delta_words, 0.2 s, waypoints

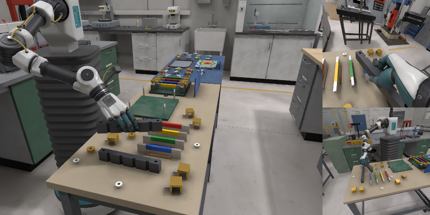R -117 407 712, 38 91 16, 56 -9 -83, 19, tips 20 32 125, 24 70 128, 4 62 121, -11 52 114, -21 42 101. Base. Camera 1381, -1 43 90, 100 1 0

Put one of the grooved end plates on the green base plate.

R right 5 up 6 away 169 ccw 28 close 16t491533485i499488498m500491496r500491495l500496497 B500500500
